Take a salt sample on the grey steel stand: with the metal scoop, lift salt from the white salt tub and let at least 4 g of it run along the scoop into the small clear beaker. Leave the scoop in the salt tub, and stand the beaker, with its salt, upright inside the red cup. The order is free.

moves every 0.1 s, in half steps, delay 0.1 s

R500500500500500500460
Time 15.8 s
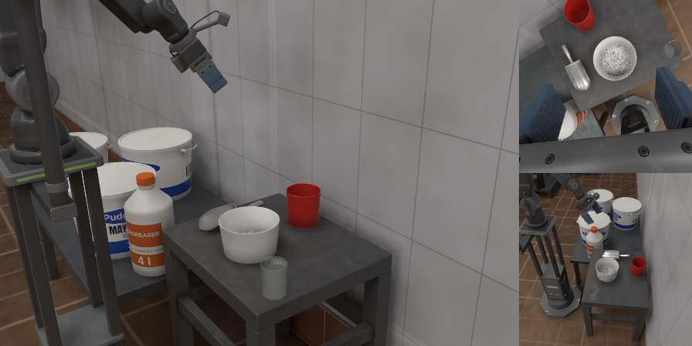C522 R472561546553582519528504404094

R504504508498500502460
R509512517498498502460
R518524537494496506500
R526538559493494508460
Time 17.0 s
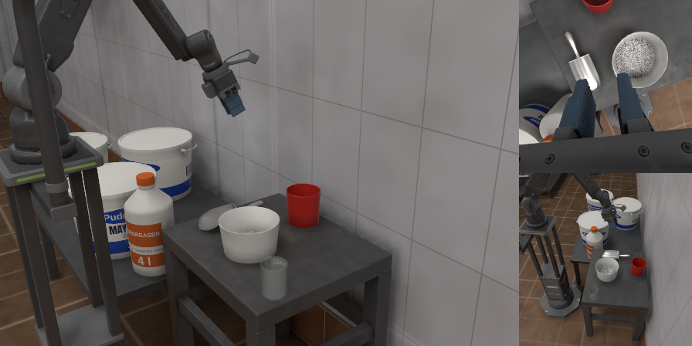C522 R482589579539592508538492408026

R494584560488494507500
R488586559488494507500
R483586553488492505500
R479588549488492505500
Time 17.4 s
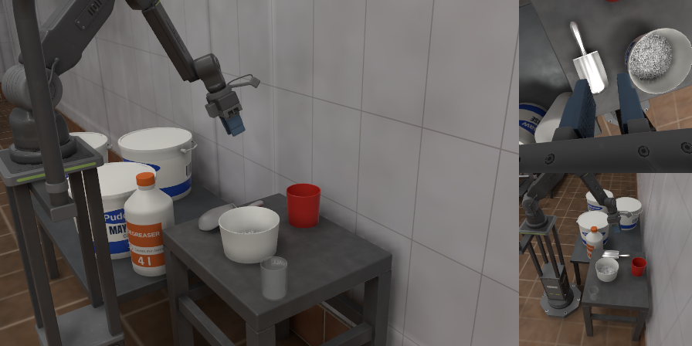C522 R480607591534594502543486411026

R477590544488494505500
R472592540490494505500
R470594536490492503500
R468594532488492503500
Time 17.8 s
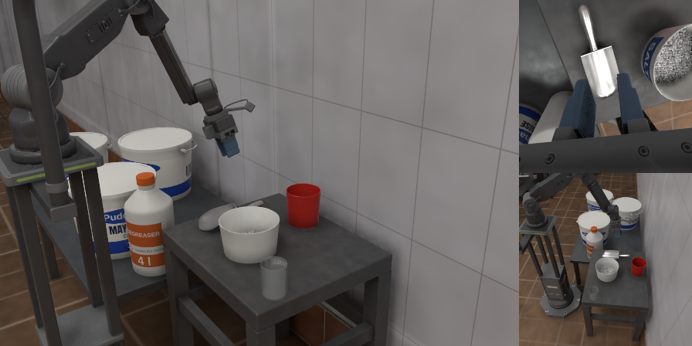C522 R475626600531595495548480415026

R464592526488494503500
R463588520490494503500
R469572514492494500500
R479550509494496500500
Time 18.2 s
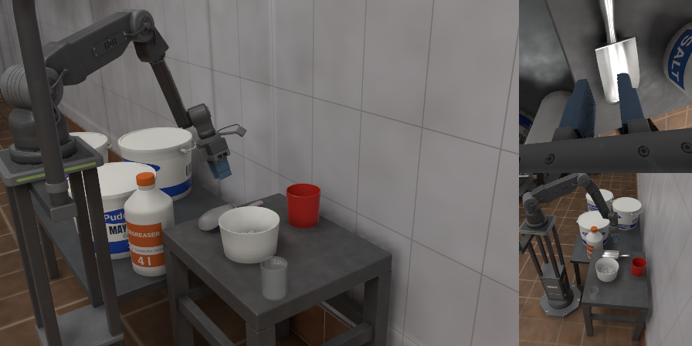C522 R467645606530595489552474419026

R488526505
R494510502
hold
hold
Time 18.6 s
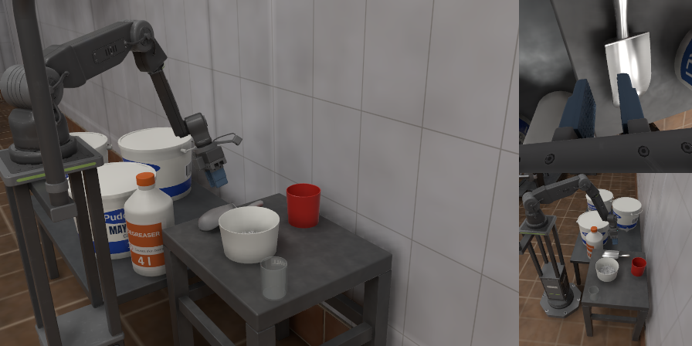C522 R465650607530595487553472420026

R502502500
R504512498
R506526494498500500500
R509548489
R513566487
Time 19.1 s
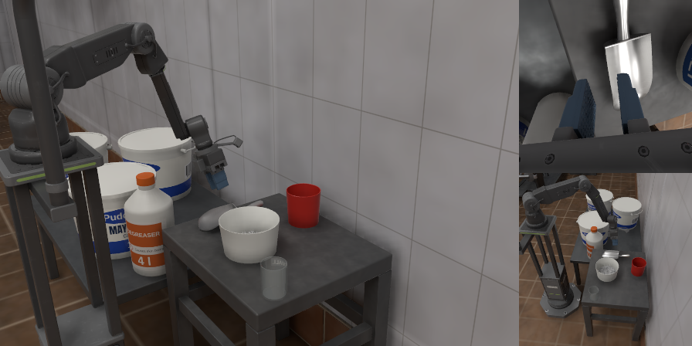C522 R466654606530595487553472420026

R515566487
R513554491
R510534495
R506520498
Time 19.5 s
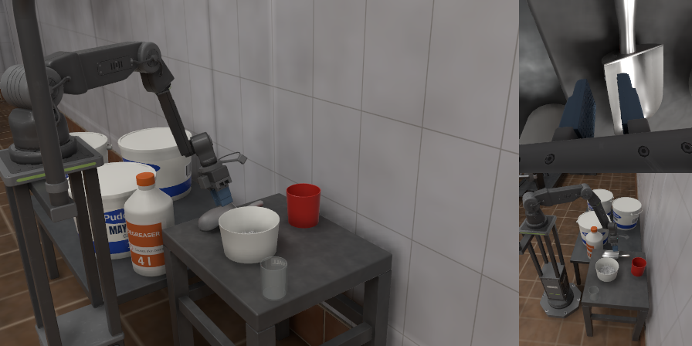C522 R469665604529595486553472420026

hold
hold
hold
R500500500500500500474
hold
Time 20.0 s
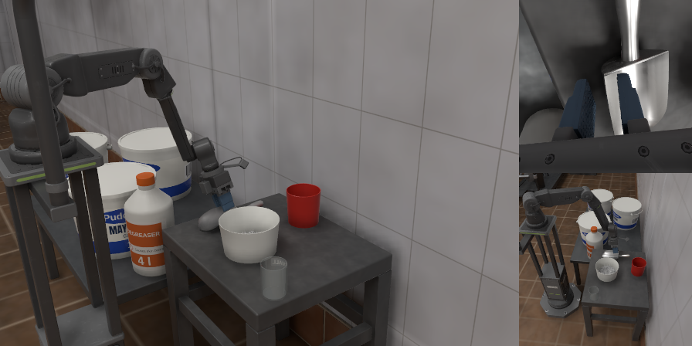C522 R469668603530595487553472420026

hold
hold
hold
hold
hold
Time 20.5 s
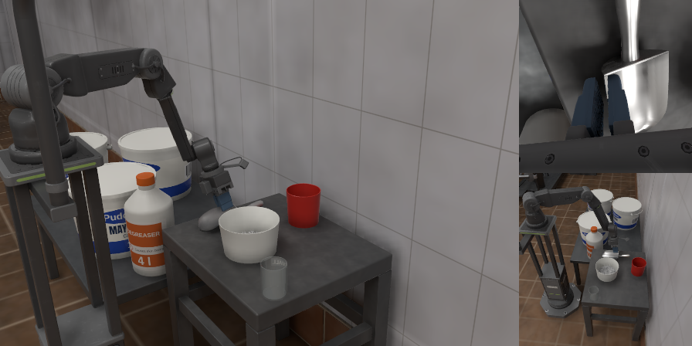C522 R469668603530595487553472420005

hold
hold
R500494500
R500490500
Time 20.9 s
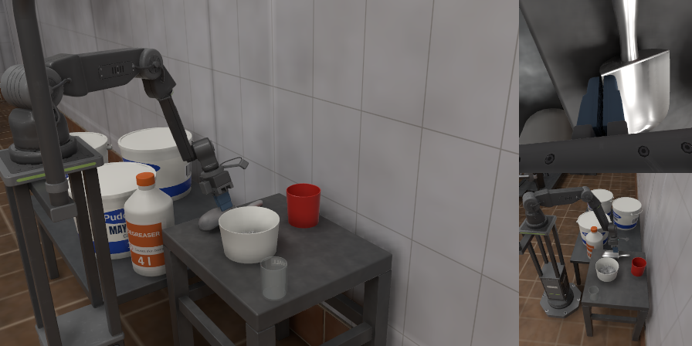C522 R469668603530595487553472420002

R500486500
R500488500
R500492500
hold
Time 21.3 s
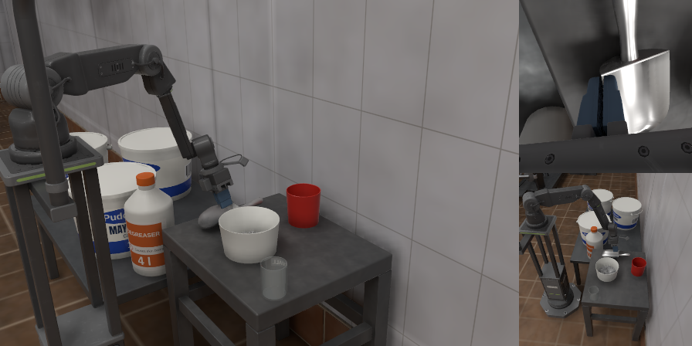C522 R469666603530595487553472420002

R500498500
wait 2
R496500494500504500500
R489500489500510498500
R483500479500518498500
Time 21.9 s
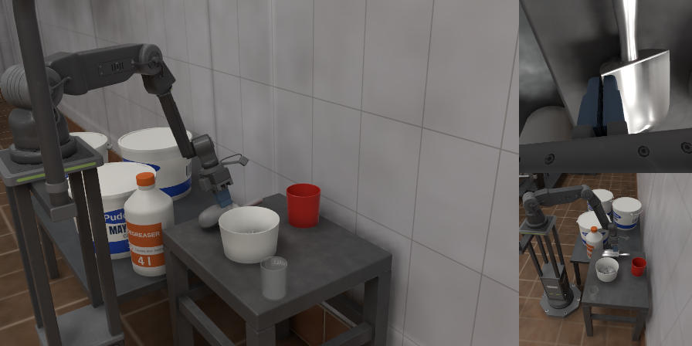C522 R469666602529595486552472419002

R476500471500526500500
R474498466500530500500
R472500466500532500500
R476504469498528500500
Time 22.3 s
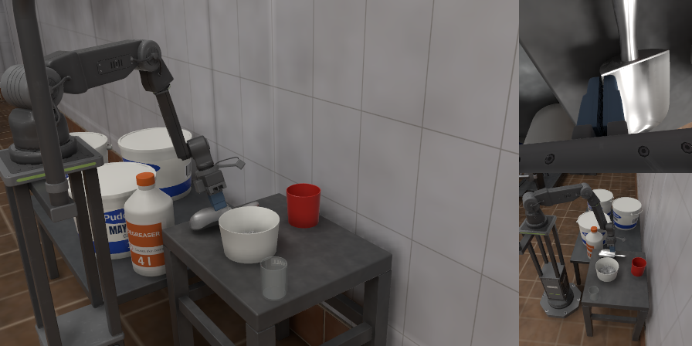C522 R465665597527594482538472412002

R481506477498522500500
R489508485500512500500
R496508492500506500524
hold
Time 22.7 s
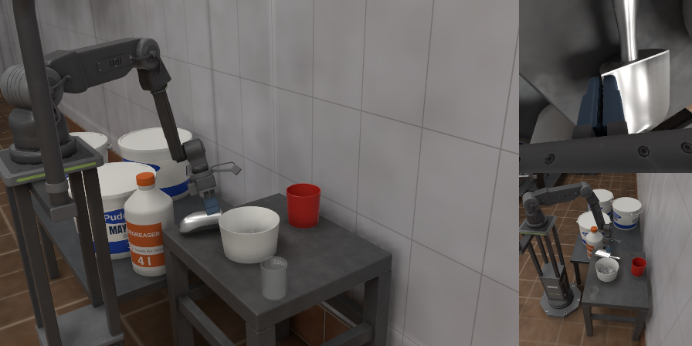C522 R460667592524594477524472407002

hold
hold
hold
hold
hold
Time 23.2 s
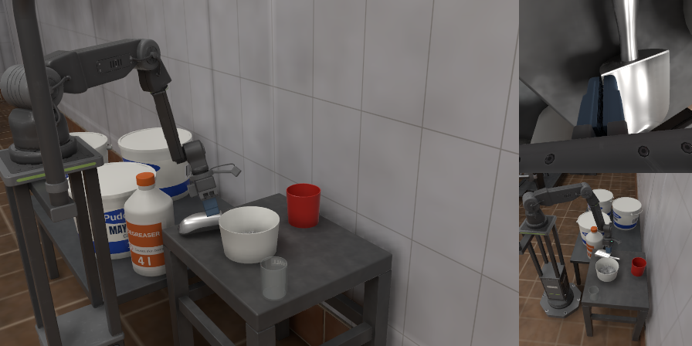C522 R460667592524594477523472407002

hold
hold
hold
hold
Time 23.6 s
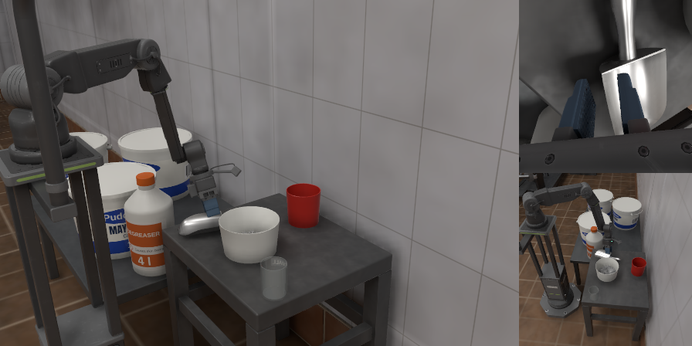C522 R460667592524594477523472407026

hold
hold
hold
R498486504
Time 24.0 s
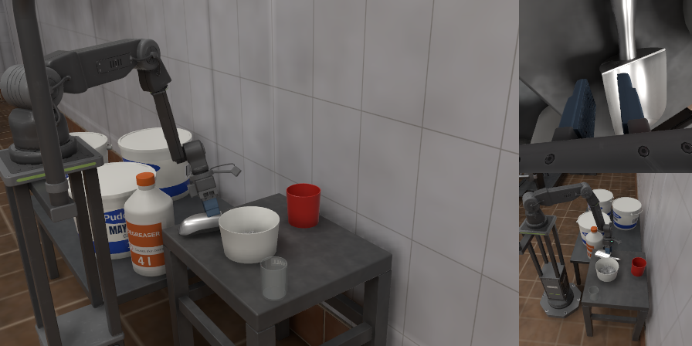C522 R460667592524594477523471407026

R498472508500500502518
R503454512
R511448509500502504500
R528456502501504510500
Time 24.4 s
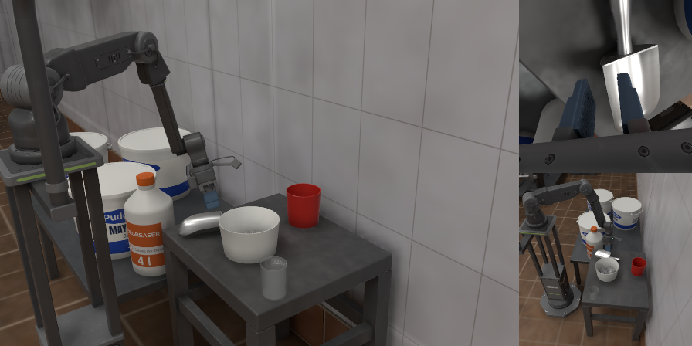C522 R461660594523595477523472407029

R544474491503504514500
R549486485505504518500
R551492483507504520500
R549494485511504521500
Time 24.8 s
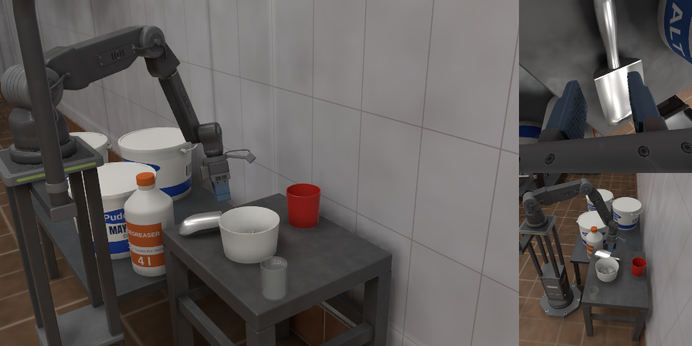C522 R469655592512597479523477405044

R547494487515502521500
R544492493519498519500
R540492496519498517500
R530492500517498513500
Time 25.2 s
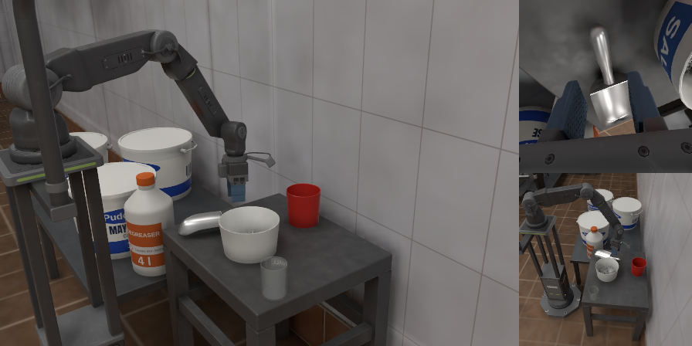C522 R479653590497600491524492403044

R520494501513498509500
hold
R504500500
hold
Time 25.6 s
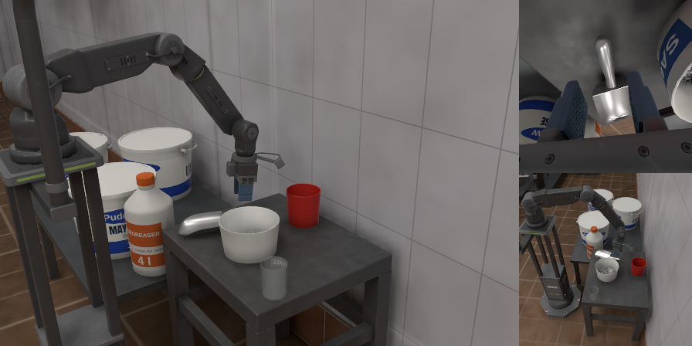C522 R483652590492600498525500403044

hold
hold
R498516498
R498536498
R496562498
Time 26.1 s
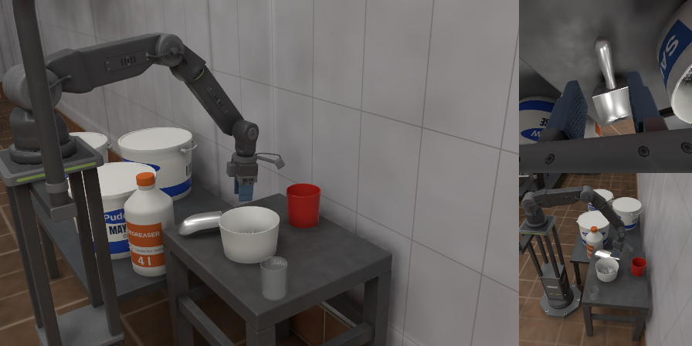C522 R483654590492600498525500403044

R496578500
R496578498
R496562498
R498540500
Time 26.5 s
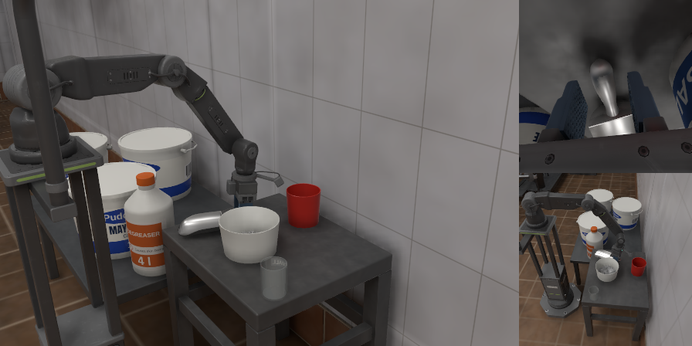C522 R482668589491600497525500403044

R500522500
hold
hold
hold
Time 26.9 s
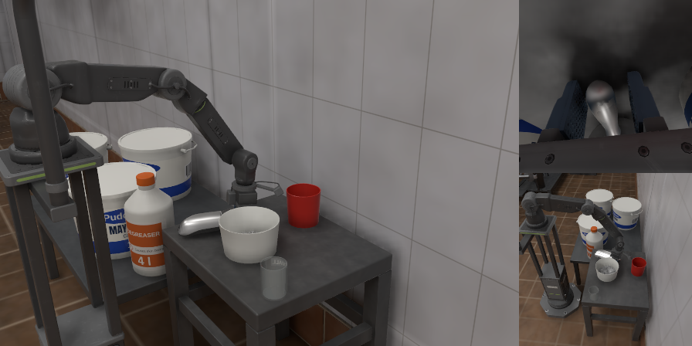C522 R482674589492600498525500403044

R500500500500502500460
R500500500500502500460
R500500500500500500460
hold
